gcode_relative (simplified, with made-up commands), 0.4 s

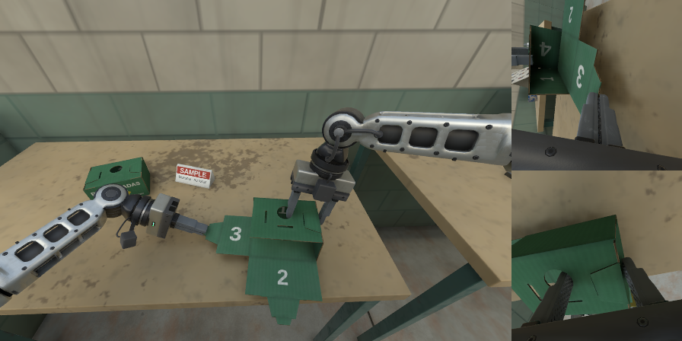R 413 -78 118, -17 18 -97, -3 -98 -17, 61. L 395 168 53, 1 -90 -43, -1 43 -90, 1. Base. Camera 124 8 490, 75 7 -65, 9 -100 0

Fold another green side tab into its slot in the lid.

T1 G91 G1 X-0.2 Y0.0 Z-11.5 A0.0 B0.0 C0.0 S51.3
T2 G91 G1 X-0.8 Y-4.9 Z-8.4 A22.4 B0.4 C-0.3 S0.0
